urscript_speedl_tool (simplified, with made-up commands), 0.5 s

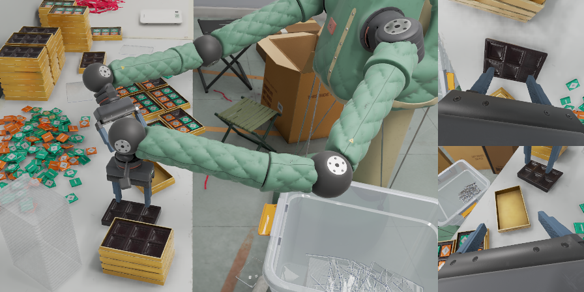R -225 836 1088, 49 67 -56, -75 0 -66, 110. L -184 867 874, 0 100 0, -98 0 20, 69. Camera 924, 3 61 79, 100 -5 0

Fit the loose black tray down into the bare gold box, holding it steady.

right: speedl(in_tool([0.002, -0.001, -0.001, 0.00, 0.00, 0.00]), a=5)
right: rq_move(0)
left: speedl(in_tool([-0.002, 0.003, 0.003, 0.00, 0.00, 0.00]), a=5)
left: rq_move(95)
